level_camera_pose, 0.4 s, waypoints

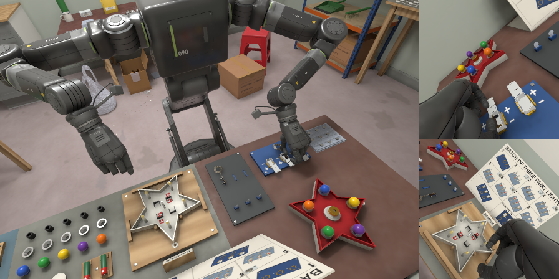R -271 468 344, 0 100 0, 67 0 -74, 17, tips 15 24 124, 15 69 125, 7 43 74, -10 40 66, -21 39 60. L 232 616 453, 4 99 -11, -35 12 93, 10, tips 17 -30 106, 17 -65 108, 6 -44 74, -10 -40 66, -21 -39 60. Base. Camera 1420, -6 74 67, 100 8 0
R432617336500600500567500426017t500500500i500500500m500500500r500500500l500500500 L558654363504599489465512593010t500500500i500500500m500500500r500500500l500500500 B500500500

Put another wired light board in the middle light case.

L558650363r500499499
